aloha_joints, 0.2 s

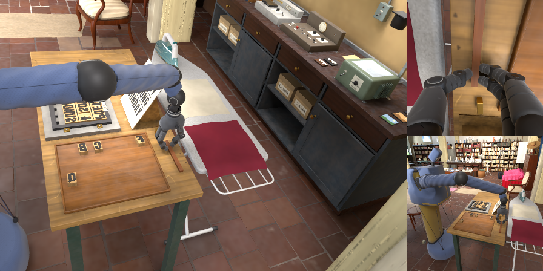R joints 104 16 -126 68 -64 23 -40, 961 -147 882, 0 0 -100, -100 -5 0, 11, tips 0 -17 176, 15 17 178, -15 17 178. Torso joints 678. Base. Camera 506 -1172 1917, 40 65 -64, 91 -38 18
[1.809, 0.285, -2.199, 1.188, -1.120, 0.408, -0.693, 0.07, 0.000, -0.017, 0.176, 0.015, 0.017, 0.178, -0.015, 0.017, 0.178, 0.678, 0.000, 0.000, 0.000]

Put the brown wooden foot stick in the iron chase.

[1.824, 0.290, -2.194, 1.198, -1.131, 0.414, -0.694, 0.00, 0.000, 0.001, 0.168, 0.015, 0.002, 0.172, -0.015, 0.004, 0.173, 0.678, 0.000, 0.000, 0.000]
